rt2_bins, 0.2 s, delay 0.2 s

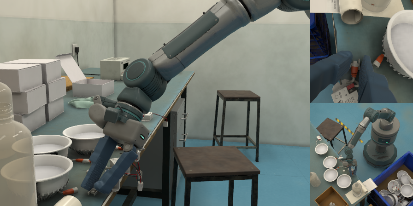R 716 -322 20, 61 17 -77, 35 -94 7, 17. Camera 967 272 325, -55 -81 -21, -83 56 1

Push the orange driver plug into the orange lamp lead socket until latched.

0 128 128 128 128 128 128 209
